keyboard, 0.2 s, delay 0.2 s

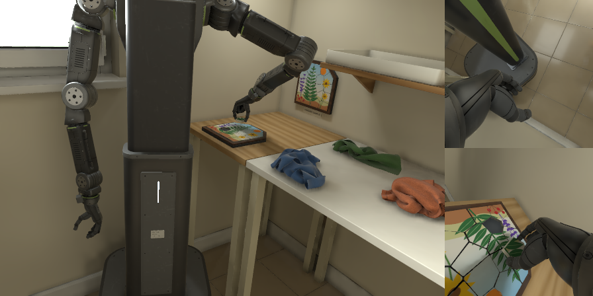R 120 468 1565, 0 100 0, -84 0 54, 25, tips 13 13 105, 13 64 105, 6 38 53, -9 35 47, -18 35 43. L -445 805 1108, -58 80 -19, -80 -60 -8, 40, tips 13 -13 104, 18 -66 105, 3 -66 106, -10 -66 102, -23 -68 92. Base. Camera 1335, 3 37 93, 100 -8 0

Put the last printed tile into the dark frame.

R> a17 f11 s7 q1 x15 L> x1
